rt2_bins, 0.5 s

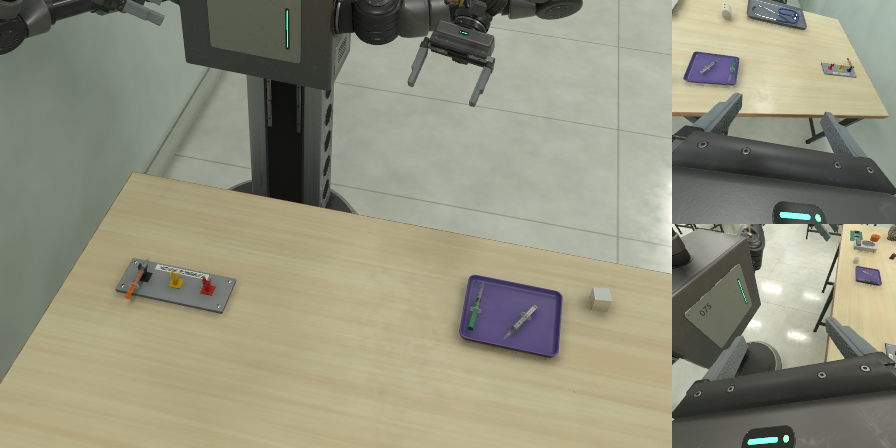R 352 -114 1162, -29 82 -49, 87 44 21, 110. L 355 453 1106, 84 -15 -53, -16 -99 3, 110. Camera 1649 591 2026, -69 -18 -71, -28 96 3

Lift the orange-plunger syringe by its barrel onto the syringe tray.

0 128 128 128 128 128 128 0 195 102 81 113 115 111 12
